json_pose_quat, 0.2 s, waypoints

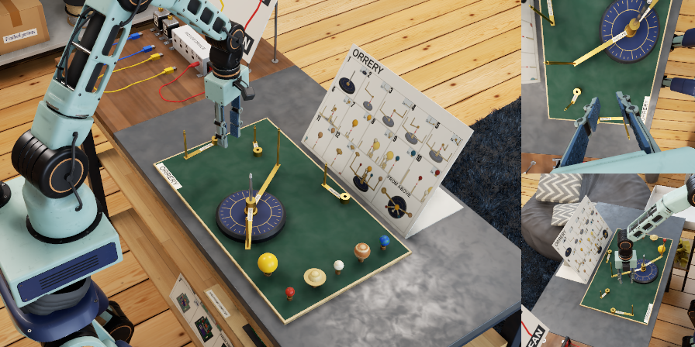R 491 129 137, 0 -1 -100, -94 -35 0, 38. Base. Camera -186 -1033 1242, 41 61 -68, 84 -55 1
{"arm": {"position": [0.491, 0.129, 0.137], "rotation": [0.004, 0.822, -0.569, 0.003], "gripper": 0.038}, "base": [0.000, 0.000, 0.000]}

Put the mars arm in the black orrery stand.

{"arm": {"position": [0.504, 0.177, 0.115], "rotation": [0.000, 0.794, -0.608, 0.002]}}
